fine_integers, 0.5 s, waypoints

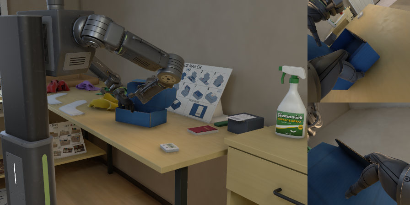R 588 -18 165, 76 39 -53, 47 24 85, 81, tips 13 -10 103, 18 91 103, 3 89 105, -10 90 102, -24 88 86. L 503 98 19, -1 0 -100, 1 100 0, 4, tips 13 -31 104, 18 -47 105, 4 -47 104, -10 -45 99, -23 -73 92. Base. Camera -757 -1164 478, 75 63 -21, 64 -77 0
58770,-1832,16519,12378,20247,11260,8060,1274,-1038,10329,1767,9059,10349,339,8925,10496,-1017,9016,10189,-2398,8787,8574,50342,9833,1924,-182,-31348,8,386,1331,-3057,10376,1754,-4701,10456,359,-4705,10411,-962,-4506,9922,-2332,-7335,9226,0,0,0

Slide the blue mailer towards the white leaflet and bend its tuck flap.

58828,-1747,16291,12345,20311,11264,8060,1245,-1042,10275,1768,8271,10535,361,8878,10485,-1018,9024,10187,-2339,8814,8515,50436,9882,1830,-162,-31363,33,0,1415,-5483,9262,1649,-2993,9588,373,-4415,10290,-918,-3970,9656,-2310,-7346,9250,6342,-4400,988
